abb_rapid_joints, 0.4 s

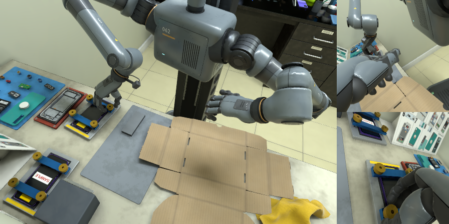R joints 114 64 -108 131 -108 81 -55, 416 -129 871, -1 0 -100, 83 -56 -1, 29, tips 17 24 123, 26 69 124, 6 70 125, -13 40 67. L joints -12 67 45 134 137 -103 -30, 296 288 1003, -20 -11 -97, -12 99 -9, 0, tips 67 -95 79, 27 -81 105, 6 -85 111, -16 -79 106. Torso joints 546. Camera 755 350 1516, -55 -33 -77, -57 82 5
T_ROB_R: MoveAbsJ [113.9,63.6,-108.3,131.1,-108.0,81.1,-55.1], vmax, fine, tool0;
T_ROB_R: g_MoveTo 28.7;
T_ROB_R: Set_thumb [16.9,24.3,123.4];
T_ROB_R: Set_index [25.6,69.3,124.3];
T_ROB_R: Set_middle [5.6,69.6,125.2];
T_ROB_R: Set_ring [-13.1,40.0,66.5];
T_ROB_L: MoveAbsJ [-12.1,67.4,45.3,133.7,136.6,-103.4,-29.9], vmax, fine, tool0;
T_ROB_L: g_MoveTo 0.0;
T_ROB_L: Set_thumb [67.2,-94.8,79.5];
T_ROB_L: Set_index [27.2,-81.1,104.8];
T_ROB_L: Set_middle [5.6,-84.7,111.2];
T_ROB_L: Set_ring [-15.8,-78.9,105.9];
Set_torso [545.5];

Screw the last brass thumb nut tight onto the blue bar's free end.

T_ROB_R: MoveAbsJ [115.4,84.4,-115.6,138.7,-118.0,50.7,-102.0], vmax, fine, tool0;
T_ROB_R: g_MoveTo 18.8;
T_ROB_R: Set_thumb [16.9,28.4,123.4];
T_ROB_R: Set_index [25.6,65.3,124.3];
T_ROB_R: Set_middle [5.6,62.5,124.3];
T_ROB_R: Set_ring [-13.2,40.1,66.1];
T_ROB_L: MoveAbsJ [-12.1,67.4,45.2,133.7,136.5,-103.4,-30.1], vmax, fine, tool0;
T_ROB_L: Set_thumb [66.6,-95.1,79.3];
T_ROB_L: Set_index [27.7,-80.7,105.2];
T_ROB_L: Set_middle [5.6,-84.9,111.2];
T_ROB_L: Set_ring [-15.8,-79.0,105.2];
